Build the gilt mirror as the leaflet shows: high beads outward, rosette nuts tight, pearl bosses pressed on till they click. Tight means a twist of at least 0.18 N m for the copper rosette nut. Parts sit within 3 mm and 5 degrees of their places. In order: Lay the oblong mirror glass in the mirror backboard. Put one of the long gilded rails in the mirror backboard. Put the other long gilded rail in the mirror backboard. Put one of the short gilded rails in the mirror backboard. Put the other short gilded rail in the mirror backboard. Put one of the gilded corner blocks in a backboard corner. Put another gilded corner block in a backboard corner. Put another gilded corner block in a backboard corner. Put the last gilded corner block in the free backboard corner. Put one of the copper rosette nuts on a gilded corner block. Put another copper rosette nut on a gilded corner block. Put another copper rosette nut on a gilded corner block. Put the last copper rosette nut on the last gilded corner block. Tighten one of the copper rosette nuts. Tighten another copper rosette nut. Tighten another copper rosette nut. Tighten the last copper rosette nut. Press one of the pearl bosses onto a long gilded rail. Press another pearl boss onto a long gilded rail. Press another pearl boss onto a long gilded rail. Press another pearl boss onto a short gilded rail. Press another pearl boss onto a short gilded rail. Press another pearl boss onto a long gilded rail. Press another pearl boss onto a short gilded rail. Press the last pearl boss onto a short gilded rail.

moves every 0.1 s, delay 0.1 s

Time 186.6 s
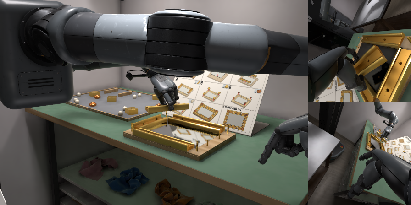C514 R574569399500600500438499579070t517487622i529605624m506543575r487540567e509504364 L517573523532594511452506588024t517481608i526427609m506455564r486457556e407535568

L539500460501483499500
L539500460501482498500
L539500460501482498500
L539501459501483499500
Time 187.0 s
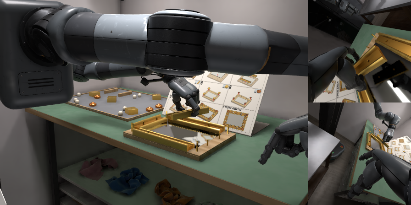C514 R574569399500600500438499579070t517487622i529605624m506543575r487540567e509504364 L534573506528594520431506572024t517481608i526427609m506455564r486457556e425541557

L537505460501484499500
L535512463501484499500
L526519473501488499500
L513523486
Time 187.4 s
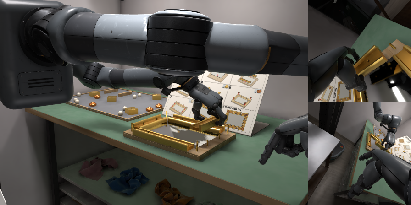C514 R574569399500600500438499579070t517487622i529605624m506543575r487540567e509504364 L550577490523594527416505554024t517481608i526427609m506455564r486457556e442544539

L503520496500498498500
hold
Lt502492498i499507498
L500500500t502495499i499505499
